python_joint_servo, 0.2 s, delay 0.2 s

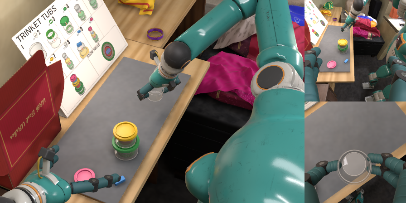R joints 72 101 -73 136 -120 72 11, 394 -399 91, 35 -26 -90, -61 -79 -1, 43, tips 0 -33 130, 12 27 131, -12 28 131. L joints 56 45 -5 111 -64 87 -120, 394 78 305, -18 -89 -43, -98 16 7, 126, tips 0 75 145, 12 -74 147, -12 -74 147. Torso joints 462. Base. Camera 80 581 1048, 22 -68 -70, -95 -32 1
right.servo_j([1.255, 1.758, -1.277, 2.369, -2.094, 1.249, 0.200])
right.gripper.move(0.043)
right.move_thumb(0.000, -0.033, 0.130)
right.move_index(0.012, 0.027, 0.131)
right.move_middle(-0.012, 0.028, 0.131)
left.servo_j([0.977, 0.790, -0.096, 1.934, -1.119, 1.511, -2.100])
left.gripper.move(0.126)
left.move_thumb(0.000, 0.075, 0.145)
left.move_index(0.012, -0.074, 0.147)
left.move_middle(-0.012, -0.074, 0.147)
torso.move(0.462)
base.move(0.000, 0.000, 0.000)

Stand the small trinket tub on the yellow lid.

right.servo_j([1.385, 1.498, -1.181, 2.445, -2.001, 1.567, 0.396])
right.gripper.move(0.028)
right.move_thumb(0.000, -0.028, 0.129)
right.move_index(0.012, 0.022, 0.130)
right.move_middle(-0.012, 0.024, 0.130)
